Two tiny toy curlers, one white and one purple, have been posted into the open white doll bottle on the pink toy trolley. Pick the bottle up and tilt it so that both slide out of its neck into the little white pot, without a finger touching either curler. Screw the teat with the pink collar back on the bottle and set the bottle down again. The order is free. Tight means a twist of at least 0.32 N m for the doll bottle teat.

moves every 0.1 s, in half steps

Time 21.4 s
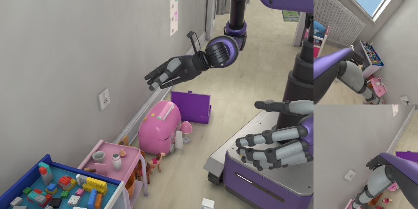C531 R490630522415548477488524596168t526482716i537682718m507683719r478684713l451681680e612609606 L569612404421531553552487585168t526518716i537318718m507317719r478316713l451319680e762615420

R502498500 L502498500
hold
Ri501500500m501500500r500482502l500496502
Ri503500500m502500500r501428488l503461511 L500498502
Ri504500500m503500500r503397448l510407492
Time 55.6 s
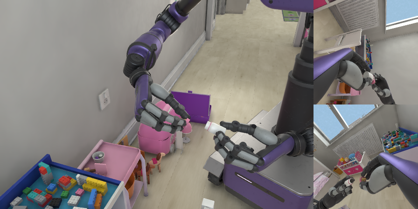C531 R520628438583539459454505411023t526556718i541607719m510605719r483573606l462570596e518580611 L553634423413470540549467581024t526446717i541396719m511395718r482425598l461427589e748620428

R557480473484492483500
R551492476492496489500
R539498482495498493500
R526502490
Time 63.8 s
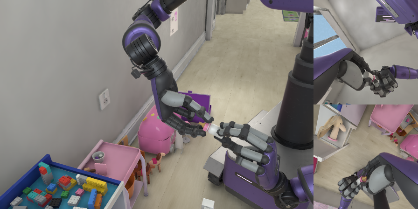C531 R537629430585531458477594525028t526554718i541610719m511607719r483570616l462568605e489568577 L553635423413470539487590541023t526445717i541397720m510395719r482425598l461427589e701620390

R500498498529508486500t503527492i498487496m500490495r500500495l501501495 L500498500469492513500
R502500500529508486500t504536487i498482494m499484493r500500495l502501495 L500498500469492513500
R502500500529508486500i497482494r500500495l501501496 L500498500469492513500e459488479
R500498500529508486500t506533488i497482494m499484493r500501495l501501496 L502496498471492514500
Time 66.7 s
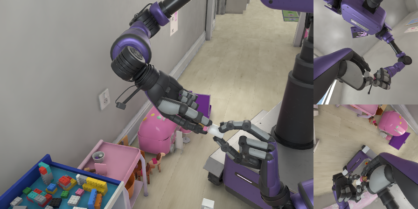C531 R537629430585532459505574567022t523559717i542607719m511606718r482575598l461573589e487570556 L553635422413470539465593493024t534446717i542394720m510397719r482425598l461427589e692616380

Rt516526492m499488495 L504500501t497503500i500498500m500497500l501500500
Rt507526492m500493497 L506500499t497503500i501496500m500496500l501500500
Rt500524492m500497499 L509500497t497507500i500489500m500489500r500501503l501501503
R493496505t497523492m500498499 L515502494t495517500i500482500m501481499r501506506l501504508
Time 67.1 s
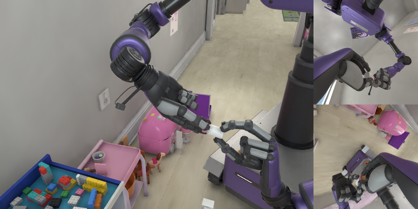C531 R537629430585532459506573568021t537559717i541611720m510600716r482575598l461573589e487570556 L554635422413470539464593492034t532451717i542390720m510390719r482425598l461427590e693616380

R482494509500498502500t496522493 L519504493t495518500i500480500m501478500r500503510l501502506
R466496513501496508500t496522493 L526506490t496511500m501486500r500501506l502504506
R453500515502494512500 L528506488i500494500r500501504l502503505
R441506515501490520500t498521493 L531508487r500500504l502502505
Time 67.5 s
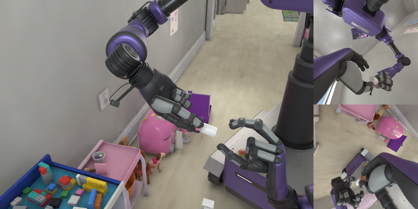C531 R529629432585536461500573568022t533559717i541611720m510602717r482575598l461573589e485567556 L559637420413470539464593491071t527467717i542371720m511370719r483429608l463432598e697616379

R433514515502486527500 L530508489l501500503
R431518515503484531500 L526506488r500500504l500500503
R433522511502484535500t498522494i498483495 L520506491r500500504l500500503
R435524512504484537500 L515502494
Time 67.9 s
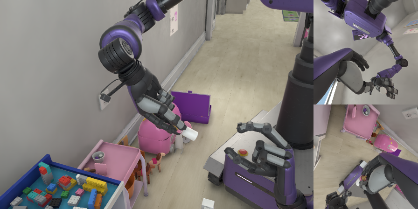C531 R513634436579554472476570567022t531558717i541611720m510603717r482575598l461573589e481561553 L565639417413470539464593491071t526467717i542370720m511370719r483429613l463433603e701616377

R435524512504486537500e485476469 L511500498r500500503l501499502
R433522511502486537500e486476473 L504500499e482498499
R435522514502486537500
R435524514502486537500
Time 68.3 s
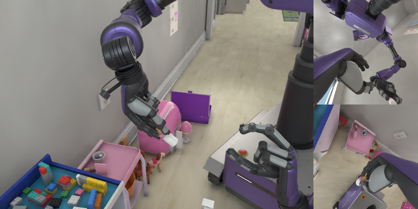C531 R497641439566573482451560564023t529558718i542610720m510604718r482575598l461573589e478556551 L566639416413470539464593491071t526467717i542370720m511370719r483429615l463432605e701616376

R435526512502484537500t500522493m500494498
R437526512502484537500
R437526512502486537500
R437526514502486537500
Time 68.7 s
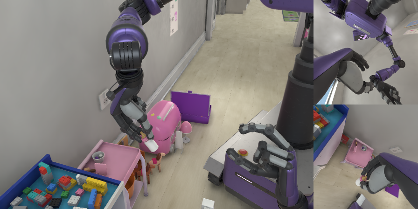C531 R481648442547588491430543557023t527558717i542610719m510605718r482575598l461573589e477553551 L566639417413470539464593491071t526467717i542370720m511370719r483429615l463432605e701616376

R437528514502486537500e498496488
R439528516502486537500e500498490
R439526516502486537500e501502492
R439528514500486535500
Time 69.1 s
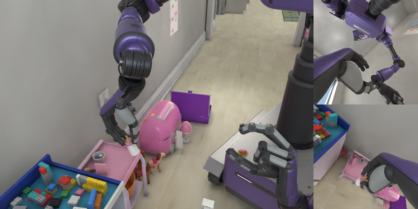C531 R465655446524597497415522548023t526558717i542610719m510605718r482575598l461573589e476551551 L566639416413470539464593491071t526467717i542370720m511370719r483429615l463432605e701616377

R443532513501486533500
R453538513501488529500
R464544510500490524500
R477550506497494518500
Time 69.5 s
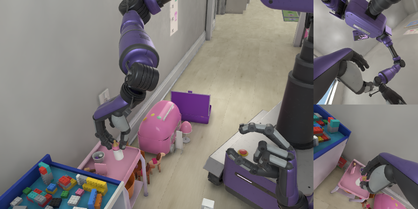C531 R453664449505600500408504539023t526558717i542610719m510605718r482575598l461573589e477554552 L566639417413470539464593491071t526467717i542370720m511370719r483429615l463432605e701616376

R489550504498498512500e511526480
R498546502e512522478
R502538500
R504526501
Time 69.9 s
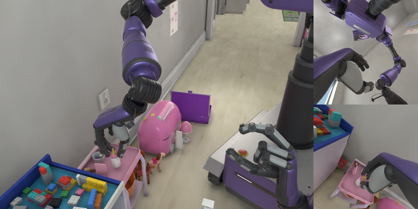C531 R451675449500600500408500538023t526558717i542610719m510605718r482575598l461573589e479557551 L566639416413470539464593491071t526467717i542370720m511370719r483429615l463432605e701616376

R504516501
R502506500t502519494i498486496m500494498
R502504500t501514496i498488497m501497499r500501499
hold
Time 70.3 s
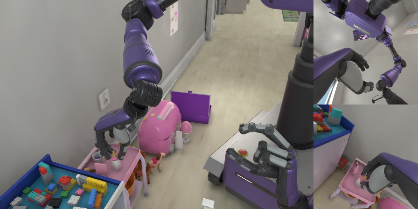C531 R451677449500600500408500538023t525558717i542609719m511605719r482575598l461573589e480559550 L566639417413470539464593491070t526467717i542370720m511370719r483429615l463432605e701616377

Rt502516495i498488496m500496498
Rt503519494i497487496m500494498
Rt503521493i497486495m500493497
Rt503517495i498490497m500495498
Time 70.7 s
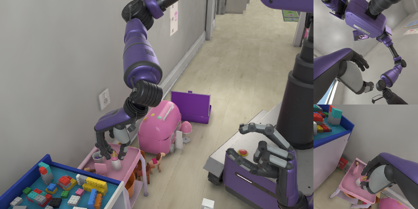C531 R451677449499600500408500538023t525557717i541608719m511605718r483575598l461573589e480559550 L566639417413470539464593491070t526467717i542370720m511370719r483429615l463432605e701616377

R502504500t501506499i500496499m500498500
Rt500499500i500501500m500501500l500500501
Rt500498500i500502500m500503500l500500501
Rt500497500i500504500m500504500l501500500
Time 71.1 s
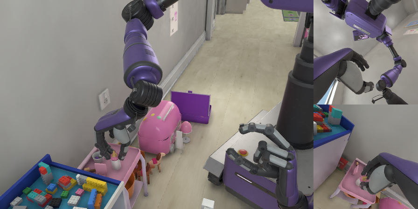C531 R451677449499600500408500538027t525555717i542610719m511606718r483575598l461573589e480559550 L566639417413470539464593491070t526467717i542370720m511370719r483429615l463432605e701616377

Rt500496500i500504500m500505500l501500500
Rt501493500i500506500m500508501r500497507l501497506
Ri500503500r500498506l500499506
Rt501497500r500496512l502497510
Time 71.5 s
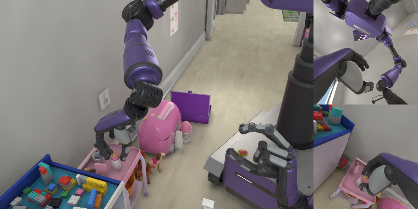C531 R451678449500600500408500538040t525549717i542616719m511614719r483573603l461571594e480559550 L566639417413470539464593491070t526467717i542370720m511370719r483429615l463432605e701616377

Rr500499507l501499506
Rr500500506l501500505
R502494502t501492500i499508500m500509500r500500504l501500503
R502486502t501485500i499514500m500515500r500500504l501500503
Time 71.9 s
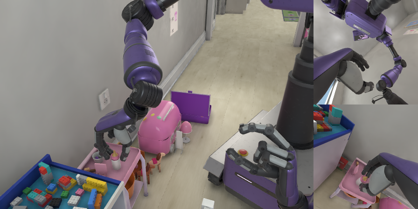C531 R451678449500600500408500538044t526547717i542617719m511617719r483572611l462570601e480559550 L566639416413470539464593491070t526467717i542370720m511370719r483429615l463432605e701616377

R500472500
R500456500i500507500r500499503l500499502
R504442501l501499501e489480494
R510432500l501499501e487476492
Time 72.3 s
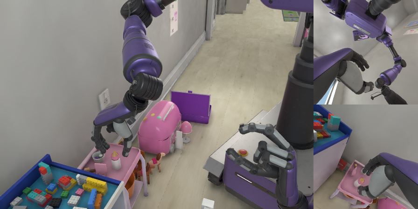C531 R451669449499600499408500538070t526534717i541630719m511630719r483571615l462569604e478556552 L566639417413470539464593491070t526467717i542370720m511370719r483429615l463432605e701616377

R517424495e490478488
R528424490e491482482
R536430488
R541442486
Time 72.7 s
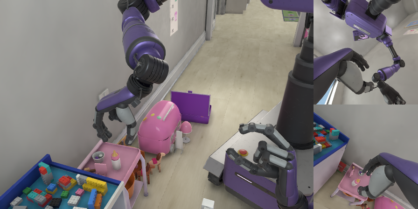C531 R457652447499600498408499538071t526533717i541630719m511630719r483571616l463569604e476550553 L566639417413470539464593492070t526467717i542370720m511370719r483429615l463432605e701616377

R536456488
R528472490
R517484495
hold
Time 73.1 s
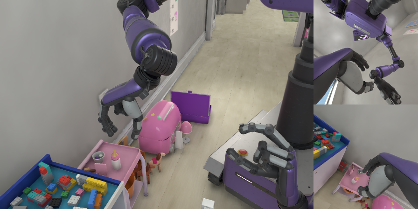C531 R463645445499600499408499538071t526533717i541630719m511630719r483571616l463569604e476550550 L566639417413470539464593491070t526467717i542370720m511370719r483429615l463432605e701616376

hold
hold
hold
hold
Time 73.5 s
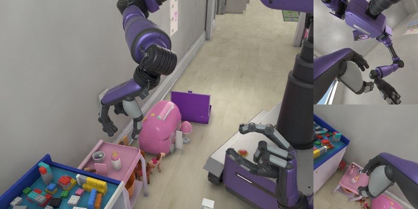C531 R463645445500600500408500538071t526533717i541630719m511630719r483571616l463569604e475550550 L566639417413470539464593491070t526467717i542370720m511370719r483429615l463432605e701616376

hold
hold
hold
hold
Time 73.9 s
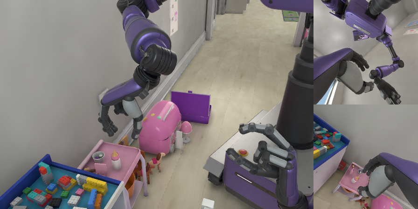C531 R463645445500600500408500538071t526533717i541630719m511630719r483571616l463569604e475550550 L566639417413470539464593491070t526467717i542370720m511370719r483429615l463432605e701616376

hold
hold
hold
hold
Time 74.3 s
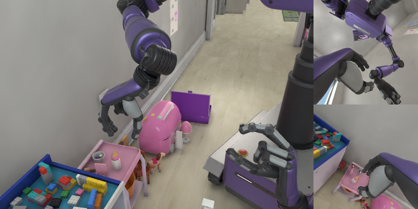C531 R463645445500600500408500538071t526533717i541630719m511630719r483571616l463569604e475550550 L566639417413470539464593491070t526467717i542370720m511370719r483429615l463432605e701616376

done
